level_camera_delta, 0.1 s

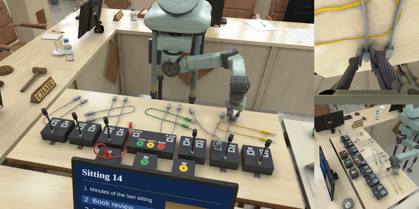R 388 804 981, 14 96 25, -86 0 51, 17. Base. Camera 827, 1 60 80, 100 -1 0

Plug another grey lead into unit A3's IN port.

R501483499493498504483 B500500500
